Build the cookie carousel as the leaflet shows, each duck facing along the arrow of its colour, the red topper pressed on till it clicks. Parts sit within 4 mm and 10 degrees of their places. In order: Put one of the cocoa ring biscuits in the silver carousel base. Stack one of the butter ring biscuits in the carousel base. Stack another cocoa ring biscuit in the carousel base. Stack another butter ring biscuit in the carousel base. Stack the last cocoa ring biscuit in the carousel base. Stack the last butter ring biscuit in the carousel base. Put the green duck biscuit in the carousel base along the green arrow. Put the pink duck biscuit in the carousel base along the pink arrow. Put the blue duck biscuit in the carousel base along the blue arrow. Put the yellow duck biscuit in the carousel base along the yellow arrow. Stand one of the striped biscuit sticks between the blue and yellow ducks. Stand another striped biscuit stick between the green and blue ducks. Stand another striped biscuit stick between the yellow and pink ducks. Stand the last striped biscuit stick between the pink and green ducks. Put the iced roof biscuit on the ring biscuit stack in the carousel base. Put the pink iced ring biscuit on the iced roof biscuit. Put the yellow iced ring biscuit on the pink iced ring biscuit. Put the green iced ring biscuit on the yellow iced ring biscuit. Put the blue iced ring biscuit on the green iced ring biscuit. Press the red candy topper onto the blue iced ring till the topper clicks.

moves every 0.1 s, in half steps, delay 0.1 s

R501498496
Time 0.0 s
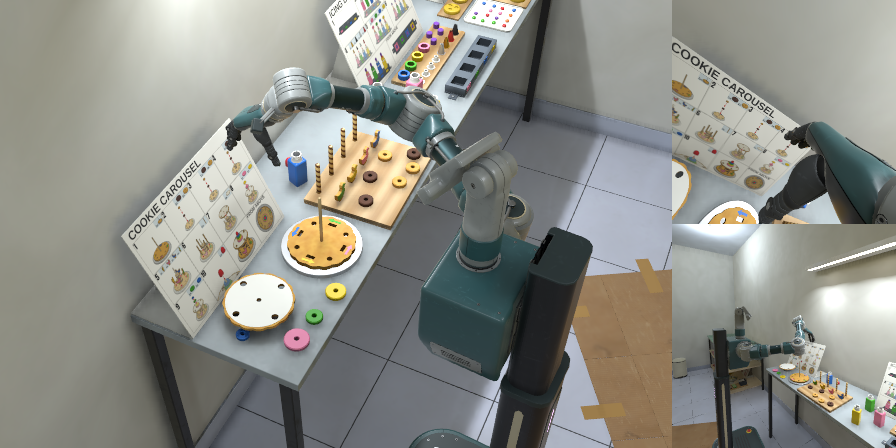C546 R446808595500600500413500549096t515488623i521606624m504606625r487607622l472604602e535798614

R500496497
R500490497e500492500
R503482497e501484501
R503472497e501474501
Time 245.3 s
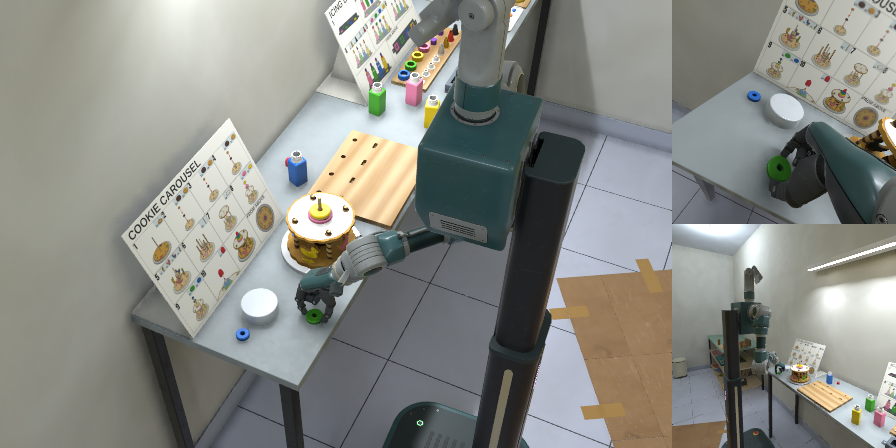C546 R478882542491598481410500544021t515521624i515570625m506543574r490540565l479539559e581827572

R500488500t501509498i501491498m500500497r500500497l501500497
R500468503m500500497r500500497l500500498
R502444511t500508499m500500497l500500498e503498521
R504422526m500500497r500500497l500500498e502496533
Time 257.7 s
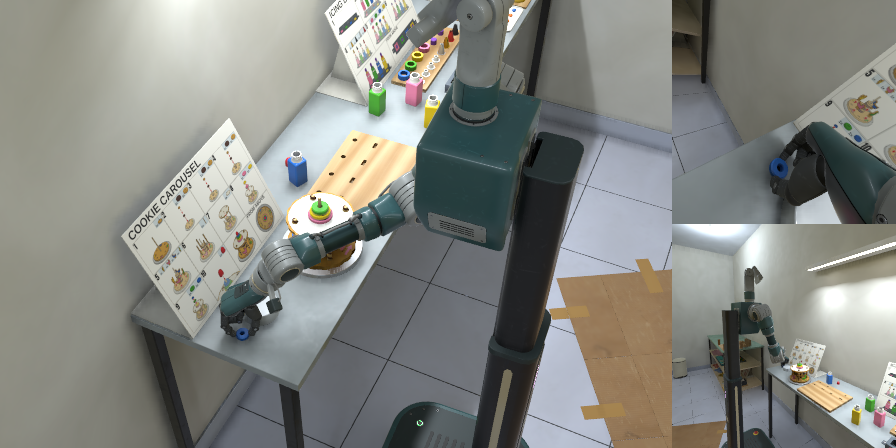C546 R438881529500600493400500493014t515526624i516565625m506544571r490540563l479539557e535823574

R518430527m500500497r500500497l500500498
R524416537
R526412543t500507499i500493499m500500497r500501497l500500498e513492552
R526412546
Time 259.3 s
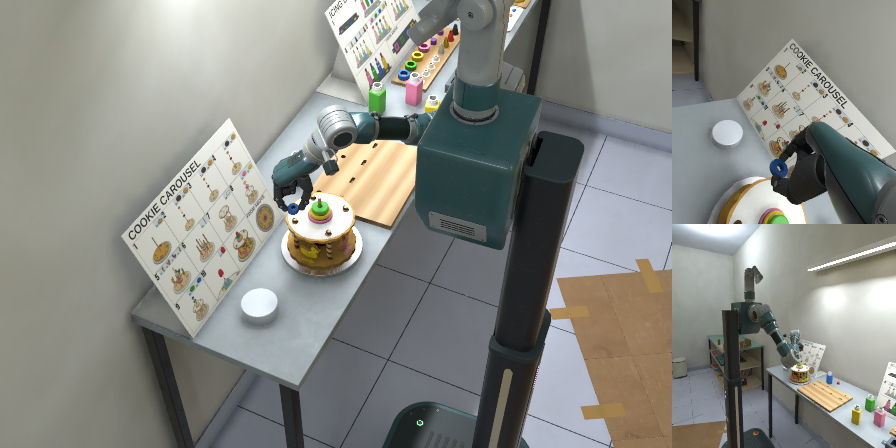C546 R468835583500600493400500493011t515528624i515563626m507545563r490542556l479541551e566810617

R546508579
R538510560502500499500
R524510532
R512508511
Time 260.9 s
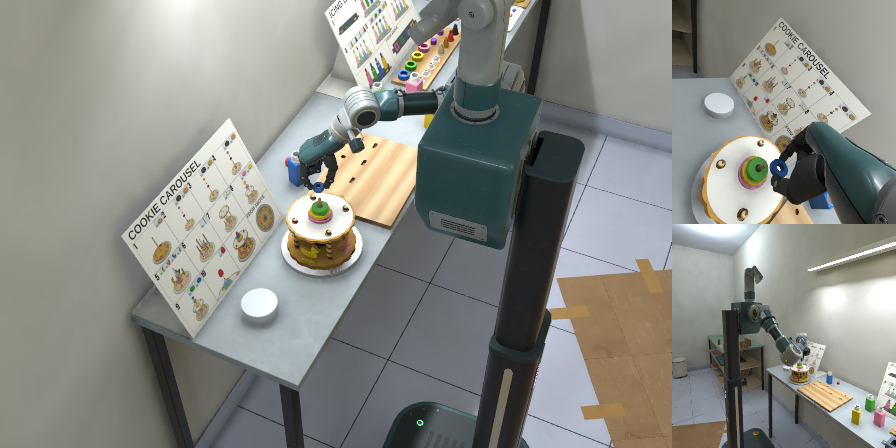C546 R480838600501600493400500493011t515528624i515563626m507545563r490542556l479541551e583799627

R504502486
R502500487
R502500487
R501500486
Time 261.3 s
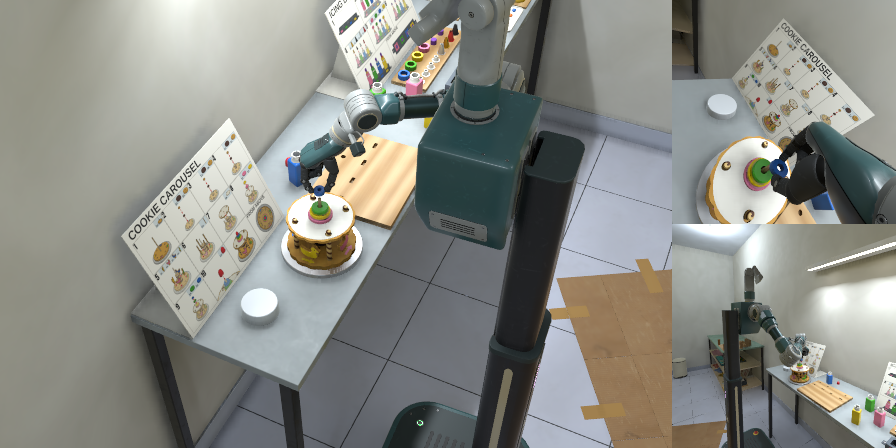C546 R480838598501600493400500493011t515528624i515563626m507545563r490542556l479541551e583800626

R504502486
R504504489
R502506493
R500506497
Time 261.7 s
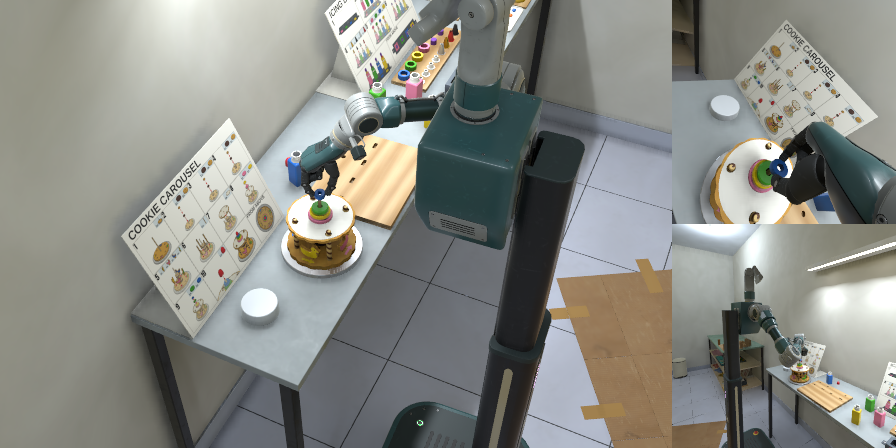C546 R481839596501600493400500493011t515528624i515563626m507545563r490542556l479541551e583801625

R500506497
R500506497
R502504496
R502504496
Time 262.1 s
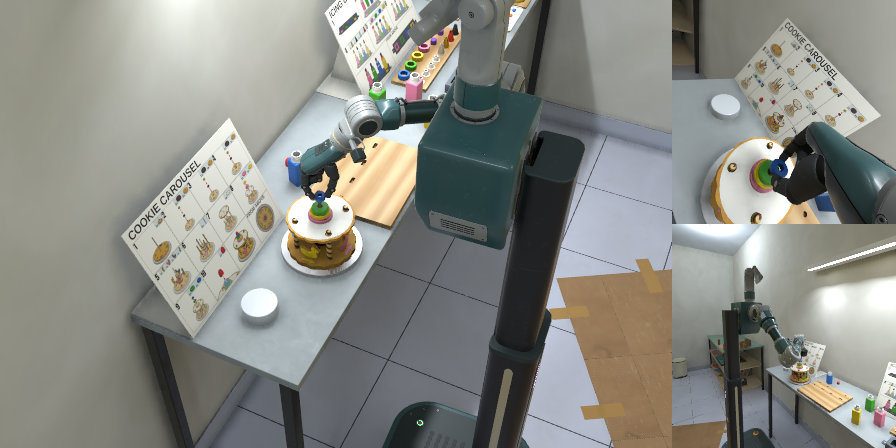C546 R481840596501600493400500493011t515528624i515563626m507545563r490542556l479541551e583801624

R502506496
hold
R502502499
hold
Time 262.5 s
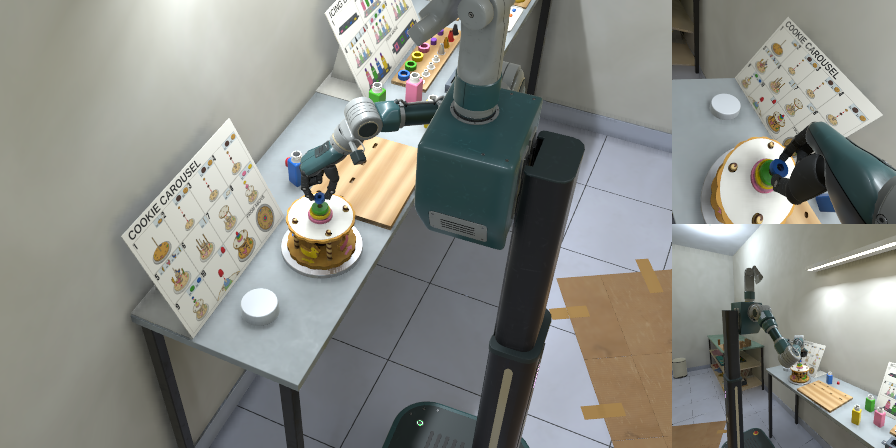C546 R481841596501600493400500493011t515528624i515563626m507545563r490542556l479541551e583802624

hold
hold
R503510497
R503520497
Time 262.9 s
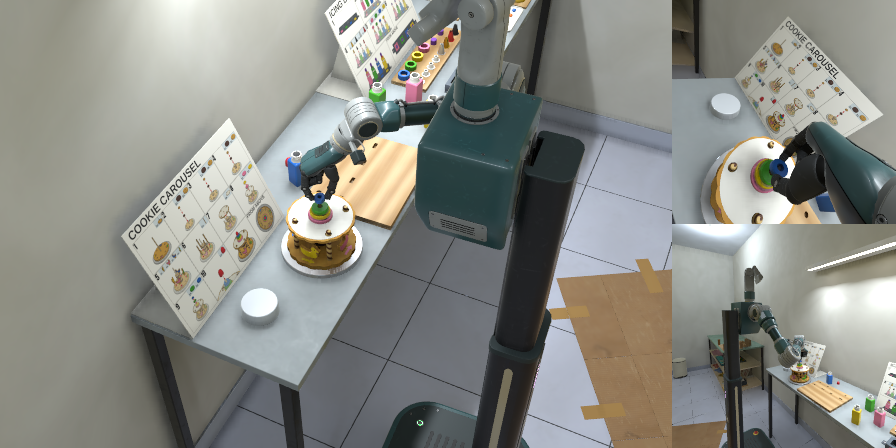C546 R481842596501600493400500493011t515528624i515563626m507545563r490542556l479541551e583802624

R502522496
R502516496
R502508496
hold
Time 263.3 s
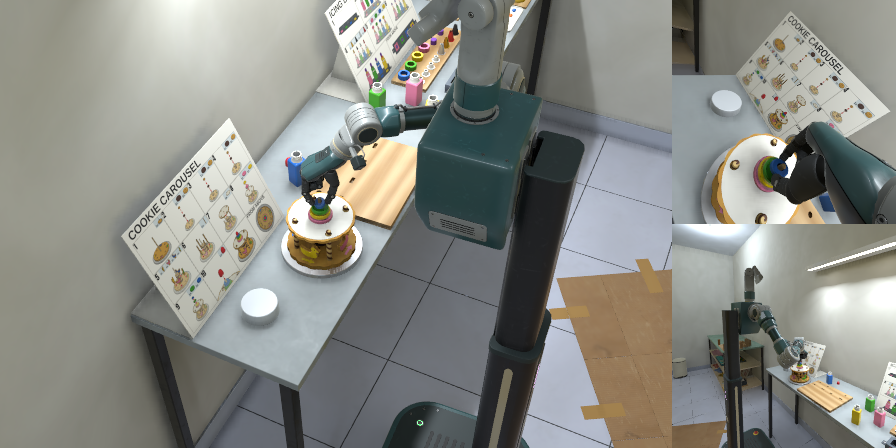C546 R481846596501600493400500493011t515529624i515564626m507545563r490542556l479541551e584803623

hold
hold
Rt501503500i501495499
Rt501500500i500499500
Rt500499500i500501500
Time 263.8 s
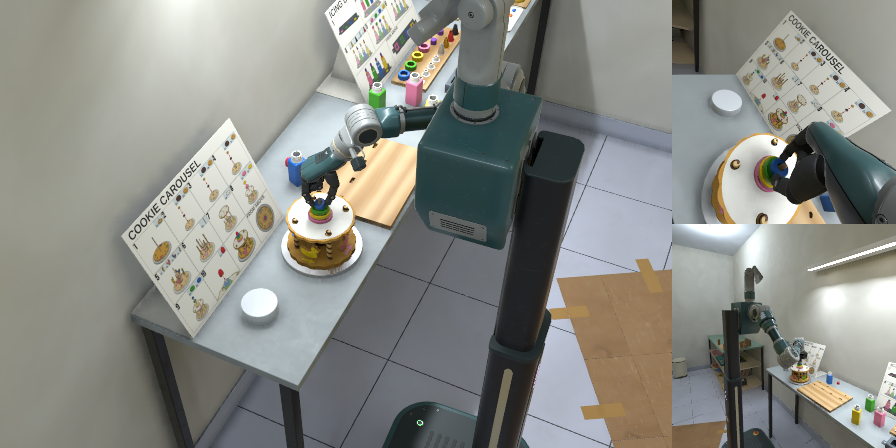C546 R481846596501600493400500493011t515528624i515564626m507545563r490542556l479541551e584803622

Rt500498500i500501500
Rt500498500i500502500
Rt500497500i500502500
Rt500492500i500510499m500498503r500500503l500499503
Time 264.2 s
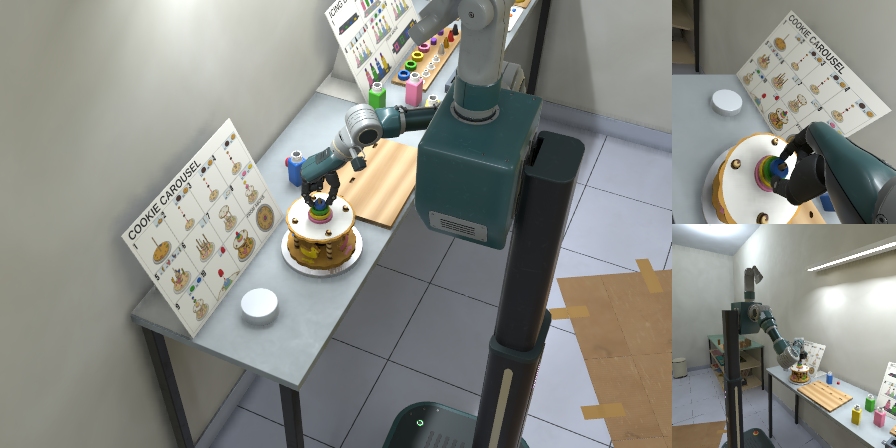C546 R481846595501600493400500493015t515526624i515567626m507545563r490542556l479541551e584803622

Rt500493500i500508499m500498504r500499503
Rm500498507r500498507l501498504
Ri500501500m500500506l501499505
R500488503m500501506r500500504
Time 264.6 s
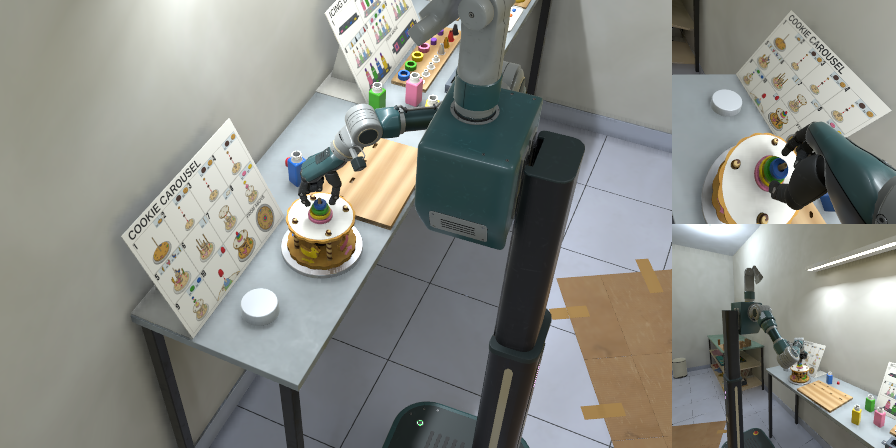C546 R481846596501600493400500493025t514519624i515575625m507542569r491540561l479539555e584803622

R498472510r500500502l500500503
R493474532500504500500t500502500i500499500r500500503
R484498564498512501500t501507499i501494499m500500499r500500501l500501500
R476516586498516501500t500501500i500499500m500500501r499500501l500500501
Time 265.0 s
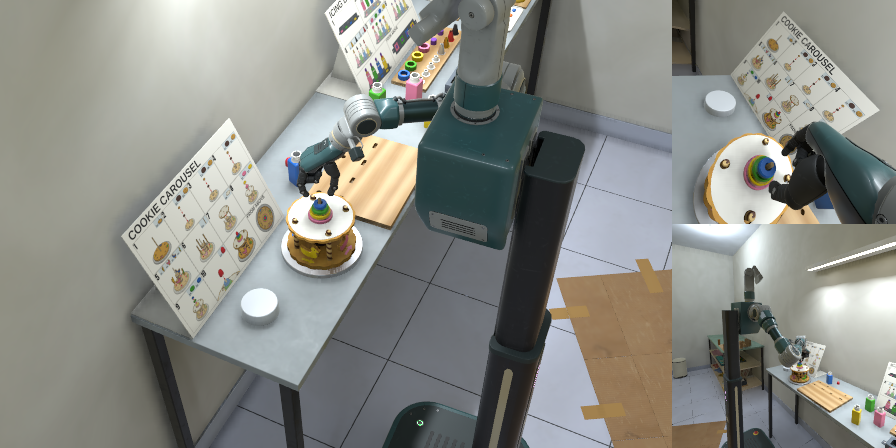C546 R479842601500600493400500496024t515520624i515574625m507544573r491540565l479539559e583801625

R474518596497518500500t501505500i501495500m500500499r499500499l500500499
R472510600497520500500t500498501i500501501m500500501r500500501l500500501
R472506600498520501500
R471502598498518501500i499502500r500500501
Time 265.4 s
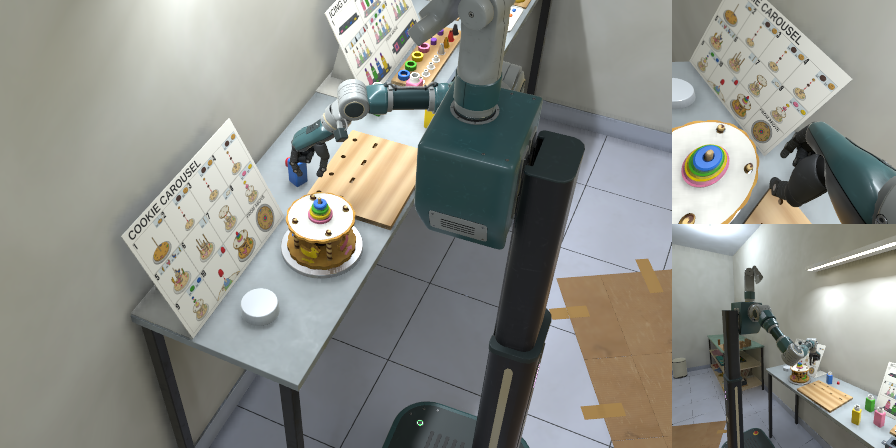C546 R473846623499600490400500510020t515523624i516571626m507543573r490540566l479539559e581798628

R471498598498518501500
R472498600498520501500
R474498599498520501500
R474504599500520500500
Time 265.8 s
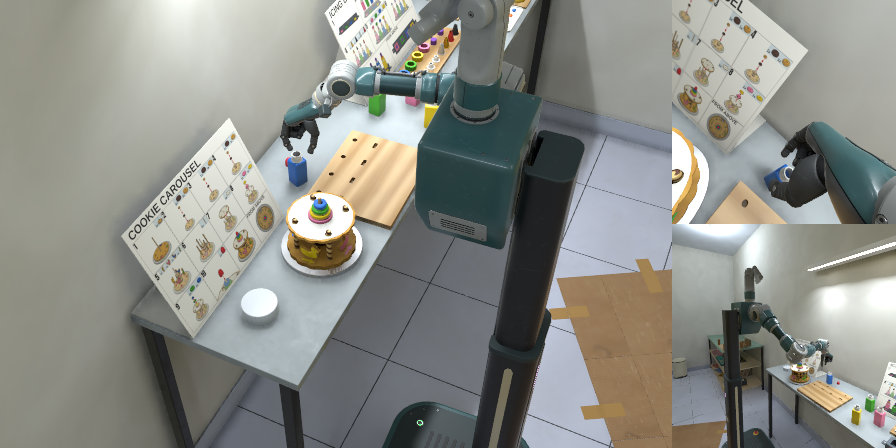C546 R467846646497599488403500524022t515521625i515572625m507543574r490540566l478539560e574797630

R474510599501520502500
R475528587500518503500
R479554574498516501500
R486576549500514500500
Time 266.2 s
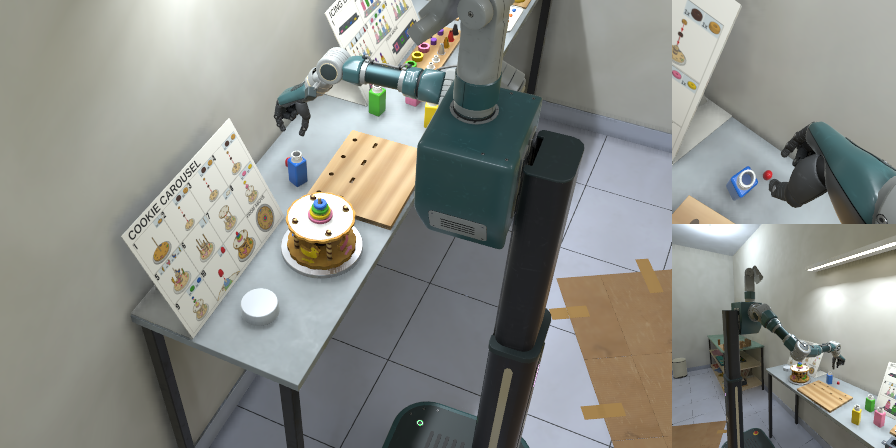C546 R461851666495599487407500537022t515521625i515572625m507543574r490540566l478539560e563797631

R496590520501510502500
R501582502503506500500
R503560495503504500500
R502534496
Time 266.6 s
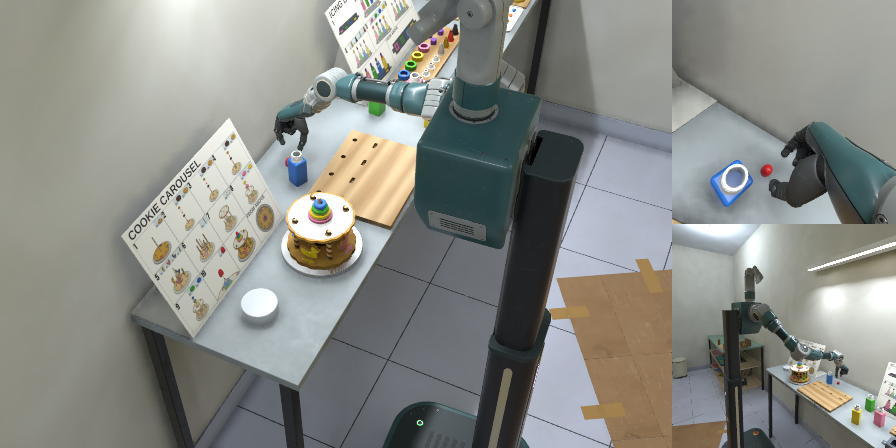C546 R460869672494599487410500543022t515521625i515572625m507543574r490540566l478539560e553801626

R503514497
R502502496
hold
hold
R500498497
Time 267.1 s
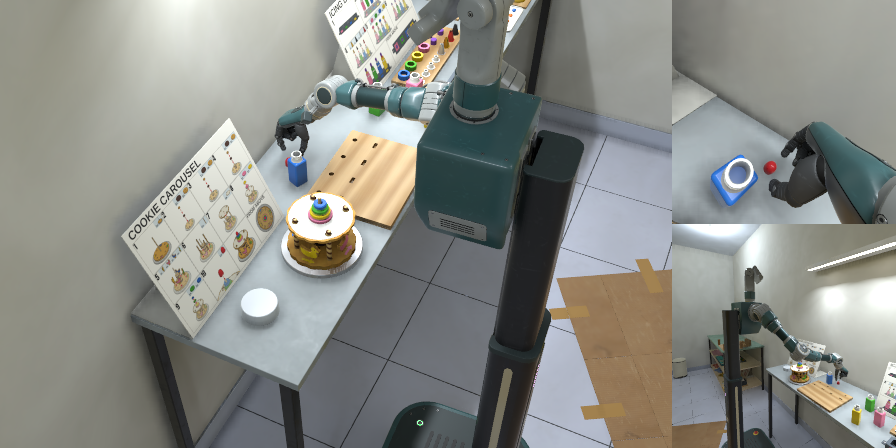C546 R460872671494599488410500544022t515521625i515572625m507543574r490540566l478539560e552802625

hold
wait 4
R502496496
hold
hold
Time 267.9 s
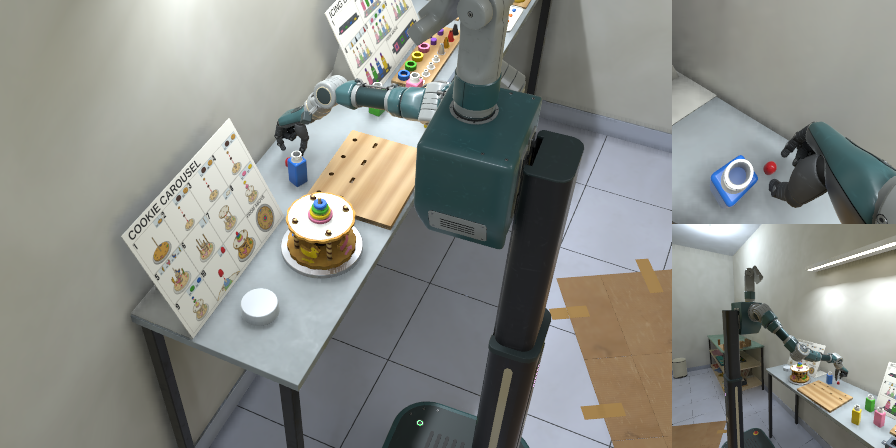C546 R460872671494599488410500544022t515521625i515572625m507543574r490540566l478539560e552802625

R503498497
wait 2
R497502497
R496506495
R493506495
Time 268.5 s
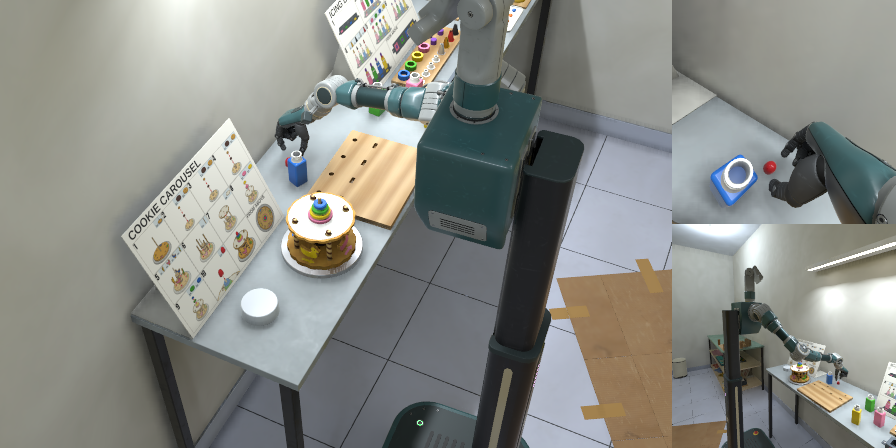C546 R460872672494599488410500544022t515521625i515572625m507543574r490540566l478539560e551802624

R495506497
R496506495
R499508496
R499508496
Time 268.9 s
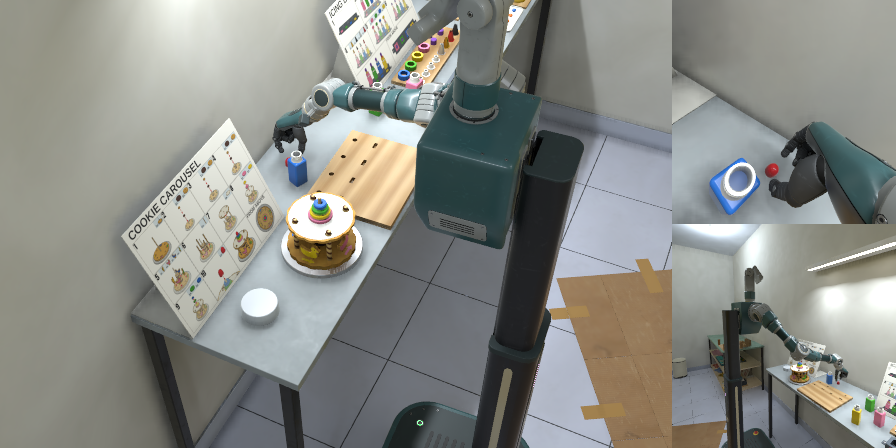C546 R458874671494599488410500544022t515521625i515572625m507543574r490540566l478539560e549802624

R499510496
R500510497
R500508497
R500508497
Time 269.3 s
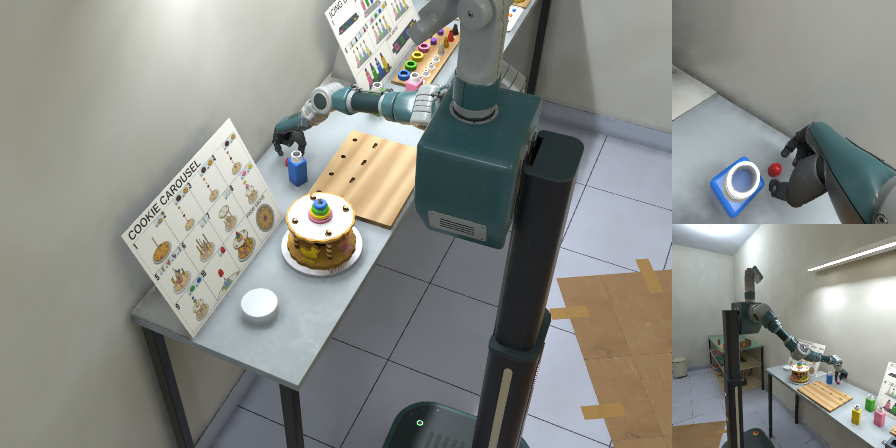C546 R458877671494599488410500544022t515521625i515572625m507543574r490540566l478539560e547803623

R499508496
R502508496
R502508496
R503508497
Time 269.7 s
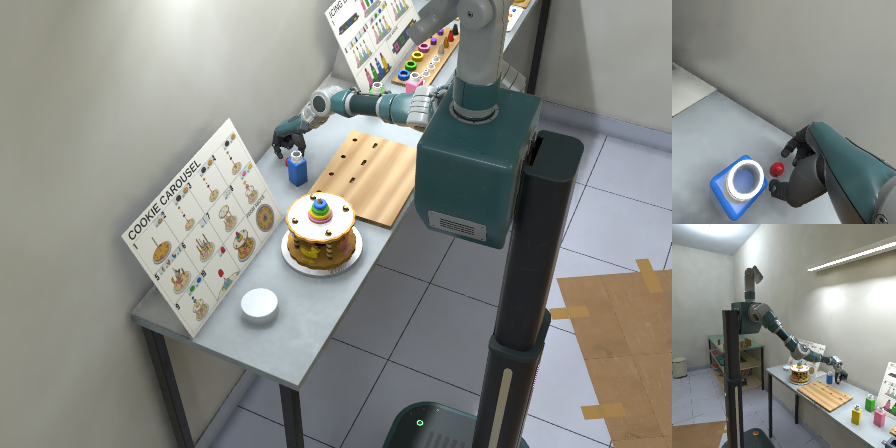C546 R457879671494599488410500544022t515521625i515572625m507543574r490540566l478539560e545803622

R503506497
R500504497
R500502497
R502500496
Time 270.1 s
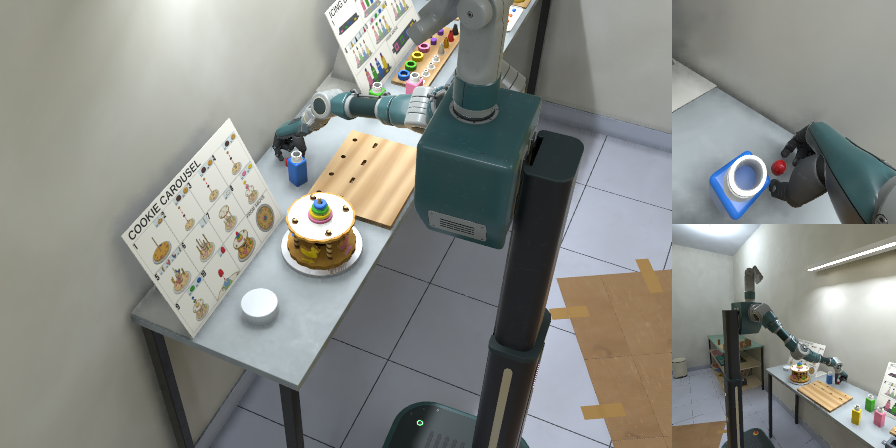C546 R457881671494599488410500544022t515521625i515572625m507543574r490540566l478539560e543803621

R502502496
R502502496
R502500496
R502502496
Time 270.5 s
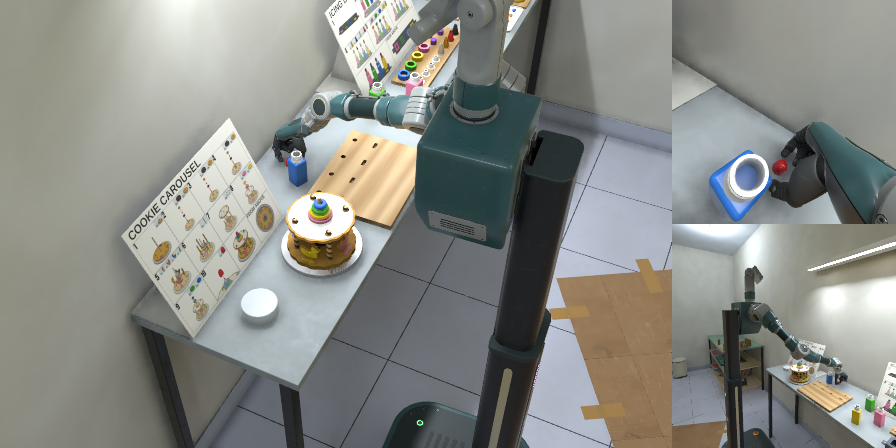C546 R457882671494599488410500544022t515521625i515572625m507543574r490540566l478539560e543803621

R502504496
R502498496
hold
R503498497
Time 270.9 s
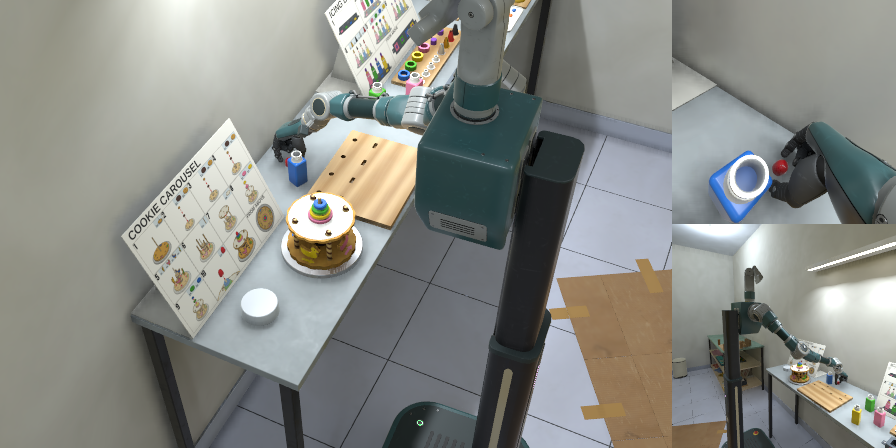C546 R457882671494599488410500544022t515521625i515572625m507543574r490540566l478539560e542803621

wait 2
Rt500500499
hold
R503496497
R503494497t500504500i500496500
Ri500495500
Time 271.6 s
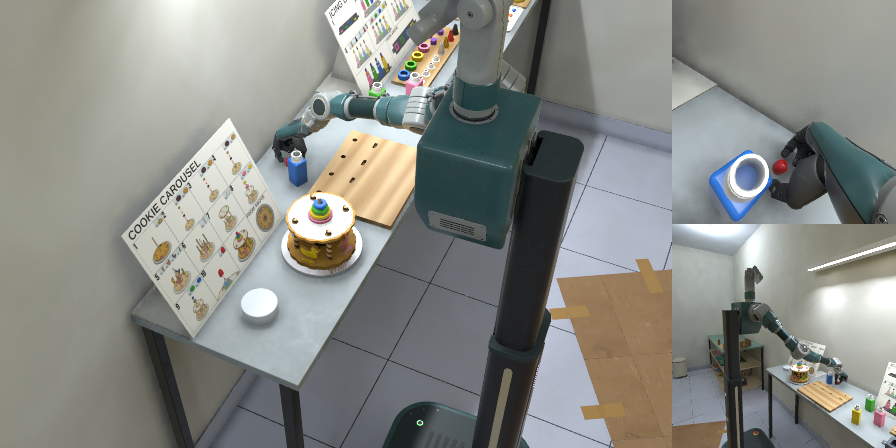C546 R457882671494599488410500544022t515521624i515572625m507543574r490540566l478539560e543803621

Ri500495500
R502496496t500503501i500495500
Ri500495500
Rt500503500i500495500
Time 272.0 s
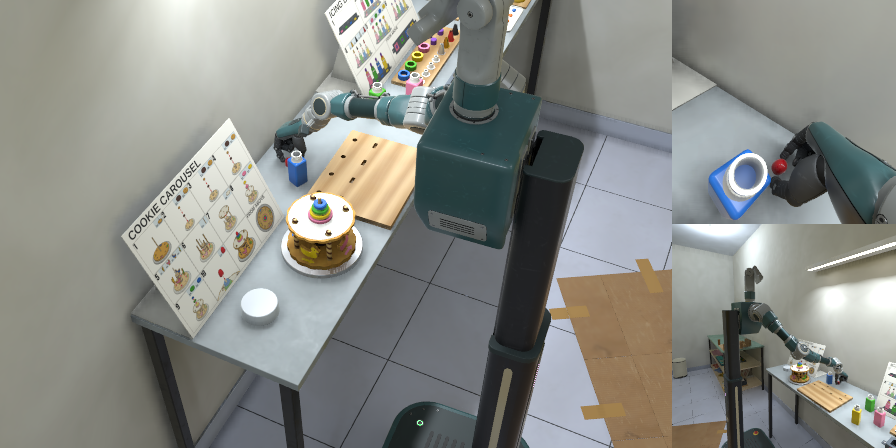C546 R458882671494599488410500544015t515525624i515567625m507543574r490540566l478539560e543803621

Rt500505500i501495500
Rt500505500i501495500
Rt500501500i500498500
Rt500507498i501492498m500500499r500500499l500500499
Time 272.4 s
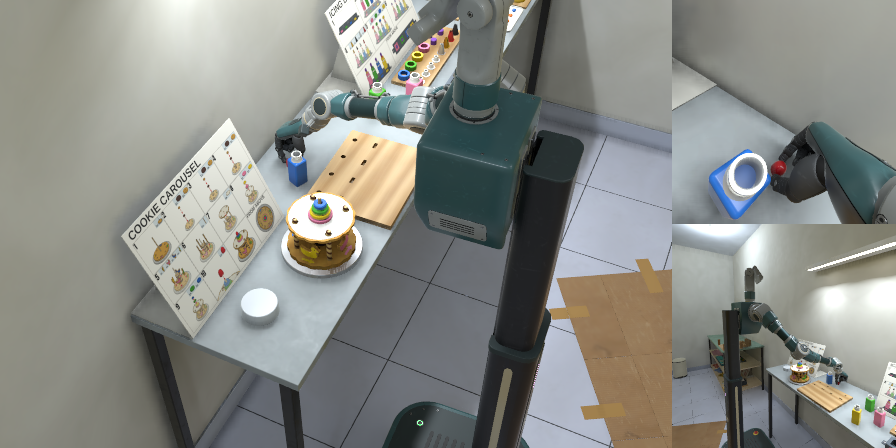C546 R458882671494599488410500544010t515528625i516562626m507543574r490540566l478539560e543803621

Rt501514496i502486495m500500497r500500497l501500497
Rt502518494i503483493
R502490496m500500497r500500497l501501497
R502470496t502518495i503483494m500500497r500500497l501500498
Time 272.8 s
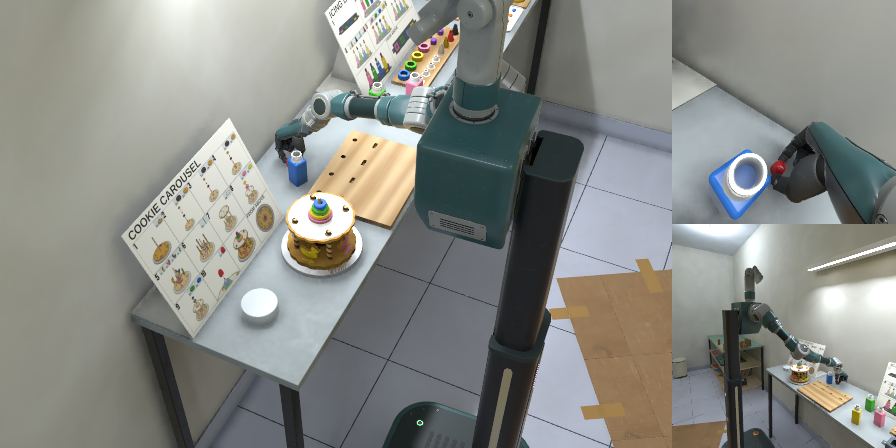C546 R457882671494599488410500544008t516529624i516560625m507544571r490540564l479539557e543803621

R502444496t501518495m500500497l500500498
R503418497m500500497r500500497l500500498
R505400493
R507394484t501517495m500500497r500501497l500501498
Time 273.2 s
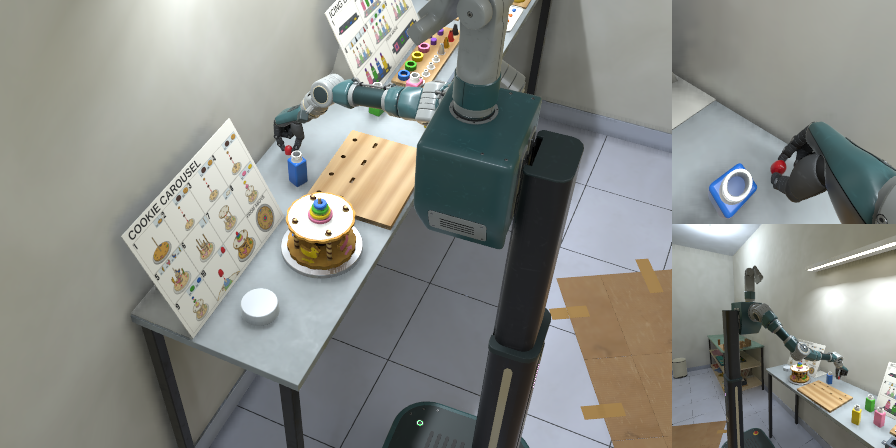C546 R458868671494599488410499544007t516530624i517561626m507544568r490540560l479540554e550802624

R511400467
R522416442m500500497r500501498l500501498
R529436420
R536458406
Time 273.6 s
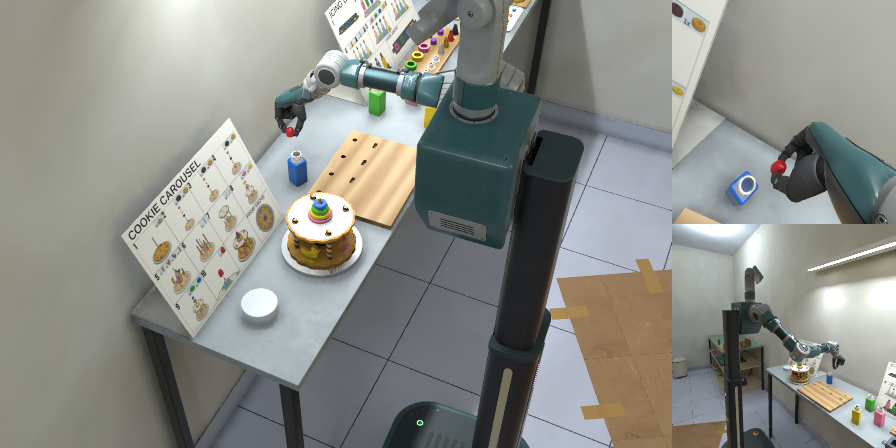C546 R461848662494599489410499544007t516530624i517561626m507544564r490541558l478541552e562799629

R538474399m500501499r500501499l500501499
R538482397
R539484395
R538486394r499501499
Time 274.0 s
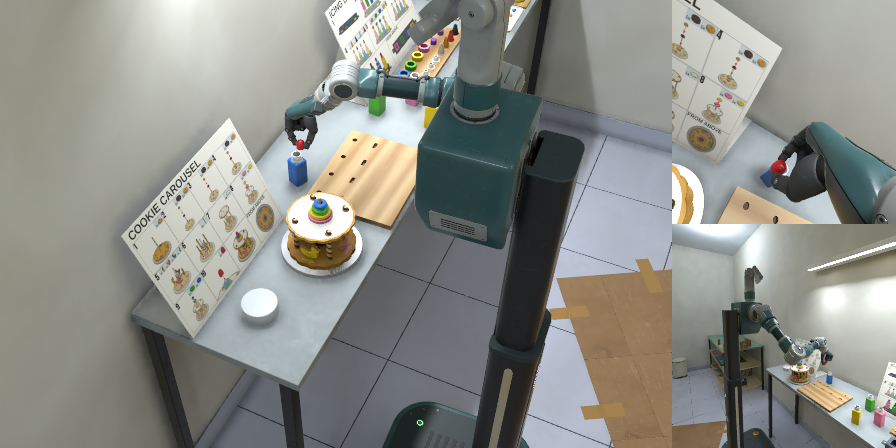C546 R469842641494599488410499544008t516530624i517561626m507545563r490542557l478542551e575799628

R537486395
R538488397
R538488397
R535488399
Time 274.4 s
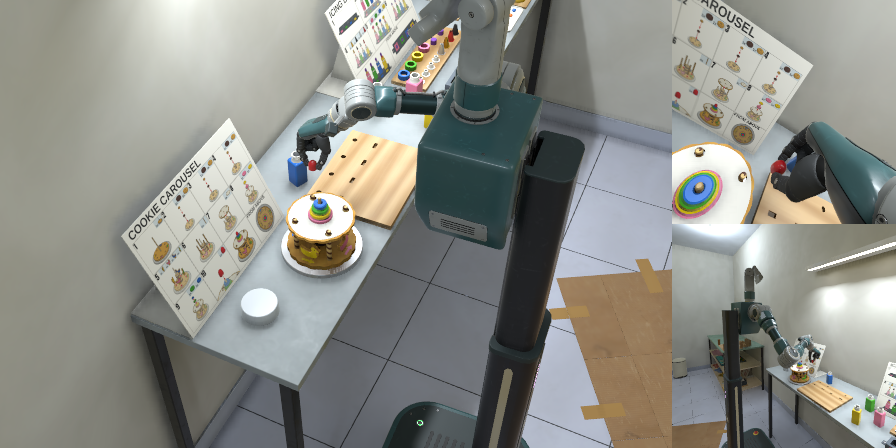C546 R477839619494599488410499544008t516530624i517561626m507545563r490543556l478542551e584802623

R530490412
R519496436
R510498460
R505500478
